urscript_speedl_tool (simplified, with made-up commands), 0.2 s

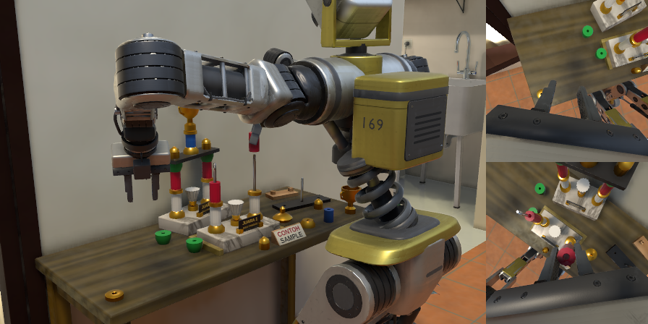R 25 273 1379, -31 95 0, -1 0 100, 27. L -214 327 1064, -9 91 41, 97 0 22, 40. Base. Camera 532, 0 24 97, 100 1 0

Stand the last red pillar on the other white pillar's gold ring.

right: speedl(in_tool([-0.007, 0.001, 0.021, 0.00, 0.00, 0.00]), a=5)
right: rq_move(255)
left: speedl(in_tool([0.000, 0.000, 0.000, 0.00, 0.00, 0.00]), a=5)
left: rq_move(163)
set_base([0.000, 0.000, 0.00])
